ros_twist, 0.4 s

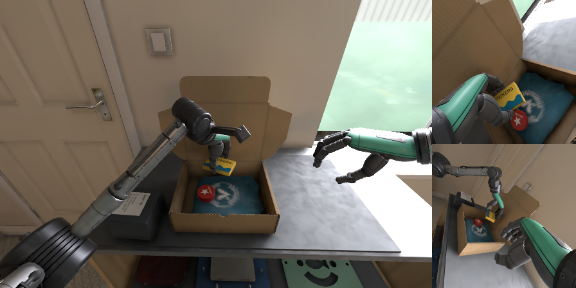R 476 -223 1029, 22 36 -91, 50 76 42, 40, tips 15 19 124, 21 74 126, 4 74 125, -13 75 122, -28 77 109. L 578 26 953, 0 2 -100, -93 38 0, 49, tips 15 -18 124, 21 -82 125, 5 -82 125, -12 -83 122, -28 -78 109. Base. Camera 155 6 1301, 83 6 -55, 6 -100 -1

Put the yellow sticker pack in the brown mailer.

right_twist: {linear: {x: 0.000, y: 0.000, z: 0.000}, angular: {x: 0.00, y: 0.00, z: 0.00}}
right_gripper: {position: 0.040}
right_thumb: {thumb_x: 0.000, thumb_y: 0.000, thumb_z: 0.000}
right_index: {index_x: 0.000, index_y: 0.000, index_z: 0.000}
right_middle: {middle_x: 0.000, middle_y: 0.000, middle_z: 0.000}
right_ring: {ring_x: 0.000, ring_y: 0.000, ring_z: 0.000}
right_little: {little_x: 0.000, little_y: 0.000, little_z: 0.000}
left_twist: {linear: {x: 0.005, y: -0.107, z: -0.168}, angular: {x: 0.01, y: 0.00, z: 0.03}}
left_gripper: {position: 0.034}
left_thumb: {thumb_x: 0.000, thumb_y: 0.000, thumb_z: 0.000}
left_index: {index_x: 0.000, index_y: 0.000, index_z: 0.000}
left_middle: {middle_x: 0.000, middle_y: 0.000, middle_z: 0.000}
left_ring: {ring_x: 0.000, ring_y: 0.000, ring_z: 0.000}
left_little: {little_x: 0.000, little_y: 0.000, little_z: 0.000}
cmd_vel: {linear: {x: 0.000, y: 0.000}, angular: {z: 0.000}}
